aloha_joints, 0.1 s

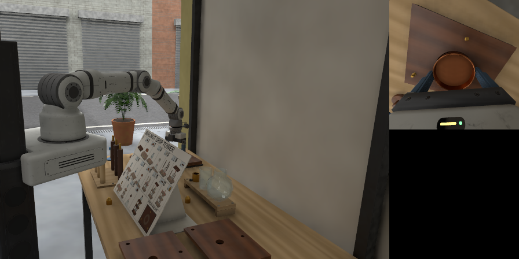R joints -7 83 43 -1 54 7, 776 88 770, -1 -1 -100, 0 -100 1, 99. Torso joints 599. Base. Camera -542 -984 1293, 79 57 -22, 59 -81 3
[-0.125, 1.445, 0.757, -0.009, 0.946, 0.131, 0.90, 0.599, 0.000, 0.000, 0.000]

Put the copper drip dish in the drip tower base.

[-0.125, 1.456, 0.747, -0.009, 0.944, 0.131, 0.85, 0.599, 0.000, 0.000, 0.000]
